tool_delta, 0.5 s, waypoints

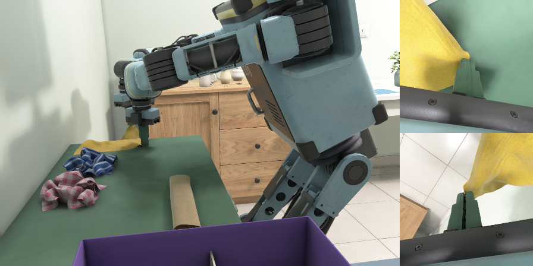R -288 336 1334, 1 100 0, -54 0 -84, 2. L -203 360 1135, 0 100 0, 89 0 -46, 0. Base. Camera 1153, -1 28 96, 100 4 0

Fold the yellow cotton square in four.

R500500501500500500501 L500498492500500500518 B500500500
